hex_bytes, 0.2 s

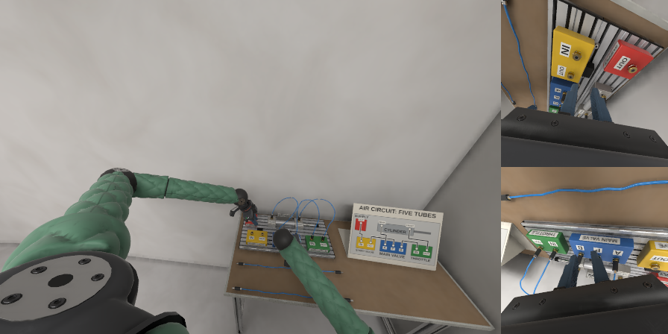R 209 789 514, 35 82 45, -93 37 4, 24. L 30 775 647, 41 91 3, -2 -3 100, 24. Base. Camera 907, 0 53 85, 100 0 0

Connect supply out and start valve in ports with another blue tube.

8AA70B8497778945DCC7084A6F181180B941827C70800800800
